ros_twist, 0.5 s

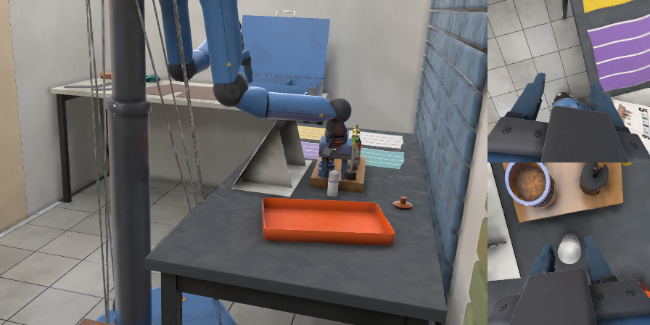R 465 -259 72, 18 23 -96, 79 -61 0, 47. L 438 423 275, 31 15 -94, 43 -90 0, 68. Base. Camera -419 -1552 568, 39 87 -29, 92 -40 4

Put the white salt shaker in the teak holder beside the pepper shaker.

right_twist: {linear: {x: 0.004, y: 0.003, z: -0.017}, angular: {x: 0.00, y: 0.00, z: 0.00}}
right_gripper: {position: 0.047}
left_twist: {linear: {x: 0.000, y: 0.000, z: 0.000}, angular: {x: 0.00, y: 0.00, z: 0.00}}
left_gripper: {position: 0.068}
cmd_vel: {linear: {x: 0.000, y: 0.000}, angular: {z: 0.000}}
